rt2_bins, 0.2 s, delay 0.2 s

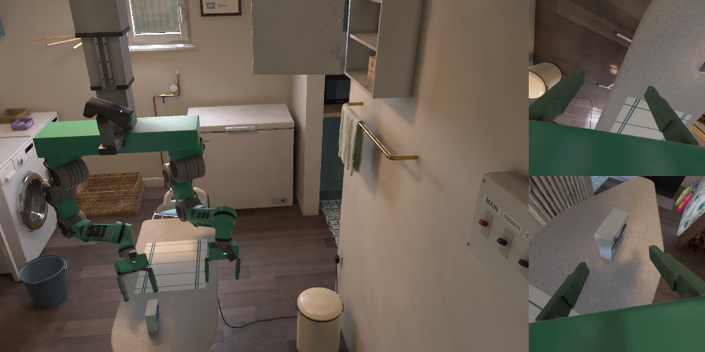R 370 61 973, 71 33 -62, 57 -78 24, 104. L 315 355 973, 13 -9 -99, 14 -98 11, 104. Base. Camera 1606 408 2047, -89 8 -45, 10 100 -2

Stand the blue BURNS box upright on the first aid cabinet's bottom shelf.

0 124 133 129 144 114 106 0 128 128 128 128 128 128 0 128 128 128
